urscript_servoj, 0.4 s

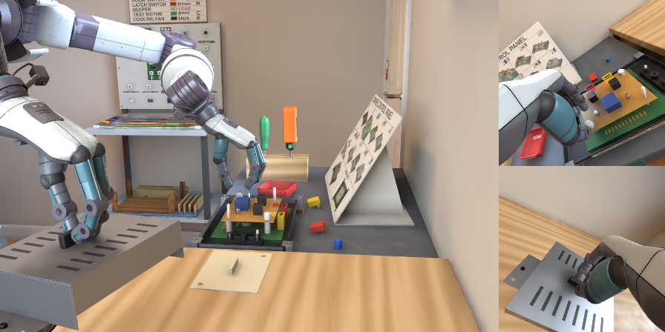R joints 78 97 -68 119 55 -52 57, 580 -578 203, 7 -1 -100, 94 -34 7, 4, tips 21 48 153, 32 72 154, 9 72 154. L joints 91 47 -93 120 31 -74 83, 658 109 64, 4 0 -100, -100 -1 -4, 29, tips 21 -33 153, 33 -83 154, 9 -83 155. Torso joints 503. Base. Camera 910 -1203 448, -16 95 -25, 99 16 -2
servoj([1.3631, 1.6948, -1.1908, 2.0741, 0.9632, -0.9063, 1.0006]) # right
rq_move(247) # right
set_thumb([0.021, 0.048, 0.153]) # right
set_index([0.032, 0.072, 0.154]) # right
set_middle([0.009, 0.072, 0.154]) # right
servoj([1.5874, 0.8224, -1.6235, 2.0869, 0.5418, -1.2984, 1.4528]) # left
rq_move(192) # left
set_thumb([0.021, -0.033, 0.153]) # left
set_index([0.033, -0.083, 0.154]) # left
set_middle([0.009, -0.083, 0.155]) # left
set_torso([0.503])
set_base([0.000, 0.000, 0.0000])

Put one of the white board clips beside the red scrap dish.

servoj([1.3633, 1.6955, -1.1904, 2.0750, 0.9632, -0.9071, 1.0006]) # right
rq_move(255) # right
set_thumb([0.026, 0.077, 0.141]) # right
set_index([0.030, 0.054, 0.147]) # right
set_middle([0.008, 0.061, 0.149]) # right
servoj([1.5497, 0.8143, -1.6423, 2.0590, 0.4927, -1.2686, 1.4690]) # left
rq_move(191) # left
set_index([0.033, -0.083, 0.155]) # left
